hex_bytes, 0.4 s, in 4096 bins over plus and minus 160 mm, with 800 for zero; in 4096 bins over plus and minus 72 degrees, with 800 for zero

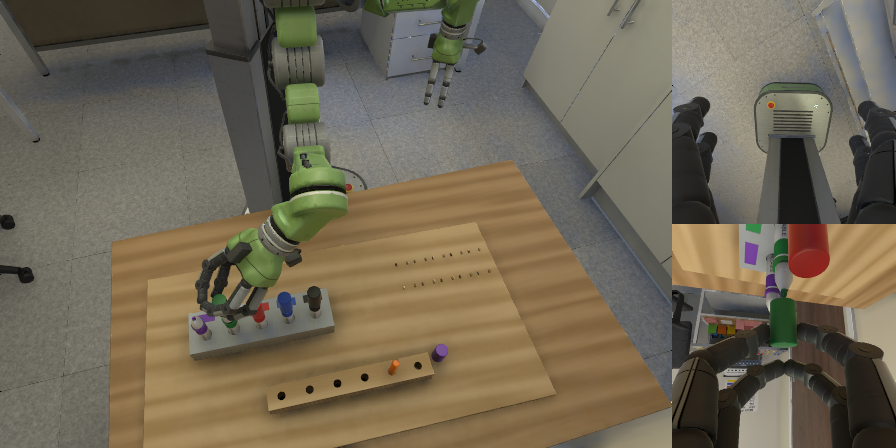R -184 642 269, -67 64 -37, 50 2 -87, 18, tips 18 -17 146, 18 17 146, -18 6 142, -18 -6 142. L 290 752 950, 0 100 0, -26 0 -96, 126, tips 18 74 147, 18 -74 147, -18 -74 147, -18 74 147. Base. Camera 831, 2 84 55, 100 -2 0

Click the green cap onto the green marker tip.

84980E82E7F67F980EF81800800800800800800800800800800800800800800800800800800000800800800800800800800800800800800800800800800
